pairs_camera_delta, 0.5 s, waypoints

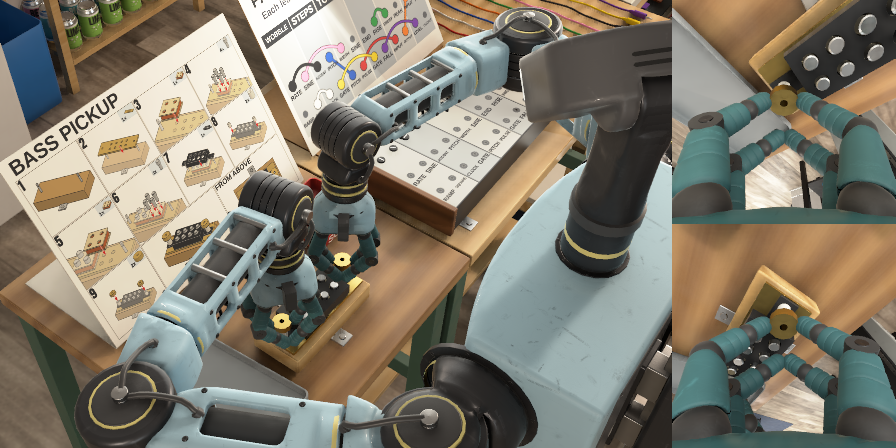R 9 60 1227, -2 77 64, 100 3 -1, 19, tips 19 -18 130, 19 17 131, -19 6 126, -19 -6 126. L -67 139 1154, 1 73 68, 95 -21 21, 18, tips 19 17 130, 19 -18 131, -19 -5 127, -19 6 127. Base. Camera 1016, 1 -68 -73

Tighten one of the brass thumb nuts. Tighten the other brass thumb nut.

R: position x=-16 y=-10 z=+10 rotation rx=-1.1 ry=+51.4 rz=+54.9 grip=-15 thumb thumb_x=+0 thumb_y=+13 thumb_z=-5 index index_x=+0 index_y=-21 index_z=-9 middle middle_x=+0 middle_y=-6 middle_z=-3 ring ring_x=+0 ring_y=+6 ring_z=-3 | L: position x=-20 y=-6 z=+5 rotation rx=+0.0 ry=+51.4 rz=+55.1 grip=-15 thumb thumb_x=+0 thumb_y=-13 thumb_z=-5 index index_x=+0 index_y=+20 index_z=-8 middle middle_x=+0 middle_y=+7 middle_z=-4 ring ring_x=+0 ring_y=-7 ring_z=-4 | base forward=+0 left=+0 turn_left=+0.0
